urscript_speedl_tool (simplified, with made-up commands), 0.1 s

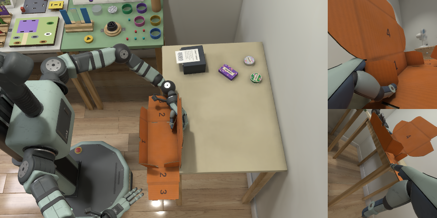R -234 1375 271, 18 97 19, 67 -26 69, 81, tips 13 -4 105, 22 119 84, 4 128 86, -15 121 82. L -16 1339 609, -16 55 -82, -72 51 48, 28, tips 20 -21 103, 17 -62 105, 4 -62 105, -10 -56 102. Base. Camera 2155, -5 88 47, 100 5 0

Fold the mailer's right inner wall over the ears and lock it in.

right: speedl(in_tool([-0.035, 0.027, 0.105, 0.00, 0.00, 0.03]), a=5)
right: rq_move(0)
right: set_thumb([0.000, 0.000, 0.000])
right: set_index([0.000, 0.000, 0.000])
right: set_middle([0.000, 0.000, 0.000])
right: set_ring([0.000, 0.000, 0.000])
left: speedl(in_tool([-0.003, 0.000, 0.003, -0.02, -0.07, 0.09]), a=5)
left: rq_move(146)
left: set_thumb([0.000, 0.000, 0.000])
left: set_index([0.000, 0.000, 0.000])
left: set_middle([0.000, 0.000, 0.000])
left: set_ring([0.000, 0.000, 0.000])
set_base([0.000, 0.000, 0.00])
